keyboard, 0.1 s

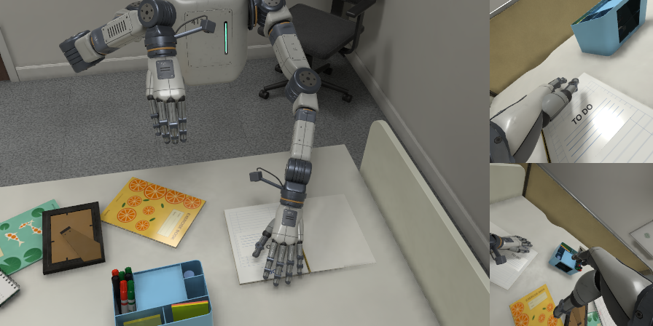R -138 647 815, 0 100 0, 19 0 -98, 96, tips 15 -12 123, 21 106 124, 4 106 125, -13 107 122, -28 104 102. L 85 1009 729, -16 98 -7, 10 9 99, 34, tips 63 -92 85, 33 -137 103, 6 -145 111, -22 -139 104, -47 -116 91. Camera 1760, 1 69 73, 100 -1 0

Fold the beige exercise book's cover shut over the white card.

L> f1 w1 x8 thumb -1 -1 0 index 0 3 2 middle 0 2 2 ring 1 4 3
